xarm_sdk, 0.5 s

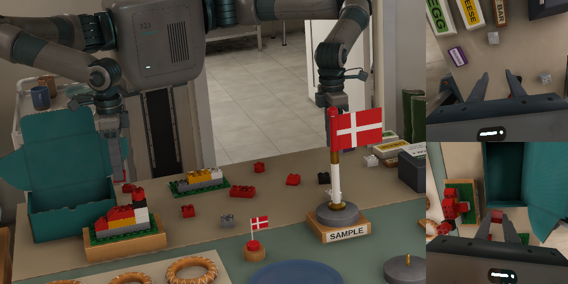R 602 -304 132, 1 -1 -100, -95 31 -1, 30. L 639 299 71, 0 0 -100, 98 -22 0, 50. Base. Camera 2251 -619 832, -88 31 -36, 37 92 -10
right.set_servo_cartesian([601.8, -303.7, 132.0, -179.4, -0.6, -107.8])
right.set_gripper_position(202)
left.set_servo_cartesian([638.9, 299.1, 71.3, 179.8, 0.2, 77.5])
left.set_gripper_position(335)
base.move(0.0, 0.0, 0.0)

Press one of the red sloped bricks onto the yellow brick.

right.set_servo_cartesian([559.5, -161.9, 113.4, -179.9, -0.3, -99.0])
right.set_gripper_position(136)
left.set_servo_cartesian([665.0, 399.9, 50.1, 179.7, -0.1, 76.2])
